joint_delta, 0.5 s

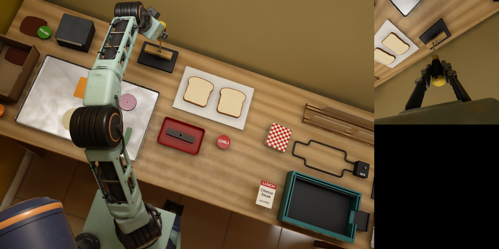R joints -44 36 -36 81 3 48 37, 663 143 244, 41 -19 -89, 36 93 -4, 32. Torso joints 391. Base. Camera 68 -12 1327, 27 -3 -96, 29 -95 11

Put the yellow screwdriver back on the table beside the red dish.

R408410486673308552338468 B500500500
